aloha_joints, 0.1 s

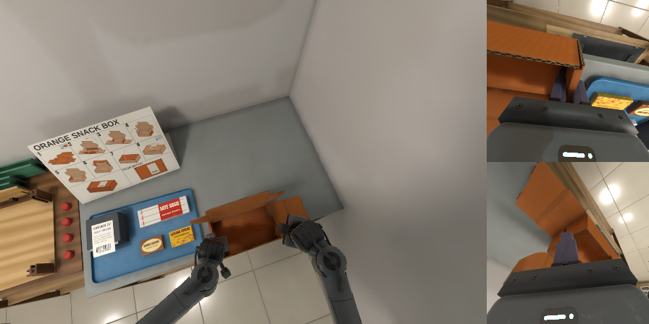R joints -14 10 -19 102 -27 -70 -42, 343 -113 113, 19 15 -97, -98 2 -19, 0. L joints -22 4 -33 90 35 -59 30, 242 125 23, 15 9 -99, -50 86 0, 13. Torso joints 688. Base. Head 12 68. Camera 216 12 976, 37 8 -93, 21 -98 0
[-0.389, 0.078, -0.577, 1.573, 0.614, -1.034, 0.531, 0.14, -0.245, 0.181, -0.330, 1.779, -0.465, -1.217, -0.735, 0.00, 0.688, 0.000, 0.000, 0.000, 0.209, 1.186]

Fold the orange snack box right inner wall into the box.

[-0.387, 0.073, -0.574, 1.551, 0.604, -1.019, 0.537, 0.00, -0.350, 0.190, -0.247, 1.832, -0.397, -1.082, -0.654, 0.00, 0.688, 0.000, 0.000, 0.000, 0.206, 1.186]
